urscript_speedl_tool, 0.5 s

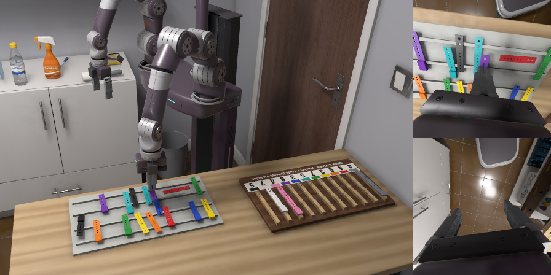R -413 772 1582, -1 100 0, 65 0 -76, 94. L -155 880 1097, -2 100 -1, 97 2 25, 2. Base. Camera 950, 2 53 85, 100 -3 0

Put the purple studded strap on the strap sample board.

speedl(in_tool([0.000, 0.000, 0.000, 0.00, 0.00, 0.00]), a=5) # right
rq_move(0) # right
speedl(in_tool([-0.040, 0.237, 0.001, 0.00, 0.00, -0.03]), a=5) # left
rq_move(255) # left
set_base([0.000, 0.000, 0.000])
